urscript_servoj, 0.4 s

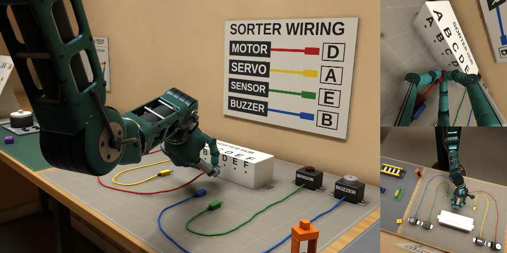R joints 0 11 85 25 -60 60, 617 -1 52, 73 -29 -62, -4 -92 39, 8, tips 0 -14 152, 7 4 149, -13 7 152. Torso joints 724. Camera -194 -341 368, 87 43 -24, 44 -90 0
servoj([-0.0041, 0.1960, 1.4805, 0.4379, -1.0412, 1.0534])
rq_move(240)
set_thumb([0.000, -0.014, 0.152])
set_index([0.007, 0.004, 0.149])
set_middle([-0.013, 0.007, 0.152])
set_torso([0.724])

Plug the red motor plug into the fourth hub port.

servoj([-0.0023, 0.2095, 1.4573, 0.4389, -1.0329, 1.0500])
rq_move(255)
set_thumb([0.000, -0.010, 0.151])
set_index([0.007, 0.004, 0.150])
set_middle([-0.007, 0.004, 0.150])
